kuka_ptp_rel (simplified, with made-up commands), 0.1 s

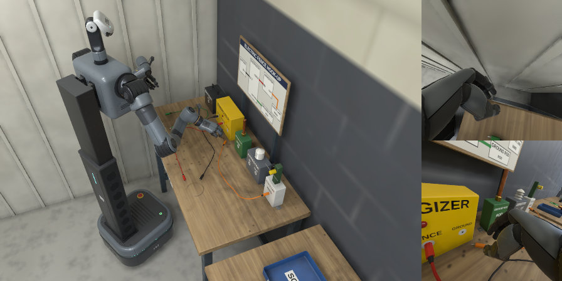R joints -5 40 -36 105 -25 -85 135, 481 -360 950, 44 -12 -89, 12 -97 20, 23, tips 17 27 124, 25 67 125, 6 67 124, -13 40 67. L joints 0 13 -16 116 0 -103 131, 498 228 1011, 41 -44 -80, 18 -82 54, 23, tips 17 -27 124, 25 -67 125, 6 -67 125, -13 -40 67. Torso joints 844. Base. Camera -619 -1347 2246, 53 51 -68, 68 -73 -1

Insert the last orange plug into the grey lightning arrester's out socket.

R: PTP_REL {A1 -1.58, A2 3.00, A3 -0.02, A4 -0.23, A5 -0.35, A6 3.82, A7 -0.52}
R: GRIP(23.9)
L: GRIP(23.3)
